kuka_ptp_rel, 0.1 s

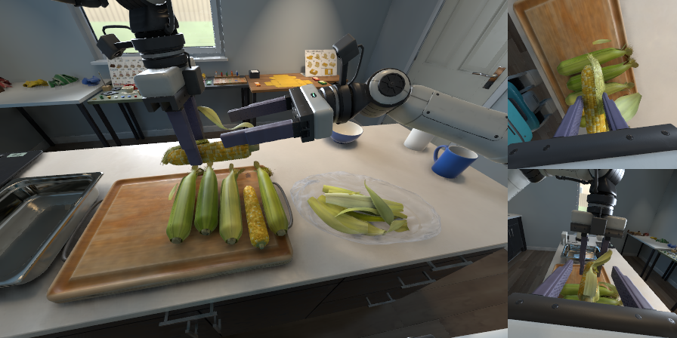R joints 85 62 -73 115 136 -35 -44, 464 -41 289, 22 95 -24, 97 -23 0, 86. L joints 135 8 -125 75 -36 80 125, 481 36 228, -2 -8 -100, 97 -22 0, 41. Torso joints 388. Base. Head -12 41. Camera 153 -17 450, 74 -16 -66, -21 -98 0

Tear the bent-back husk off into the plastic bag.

R: PTP_REL {A1 0.03, A2 -0.10, A3 -0.04, A4 -0.05, A5 -0.08, A6 0.05, A7 0.07}
R: GRIP(45.9)
L: GRIP(30.8)
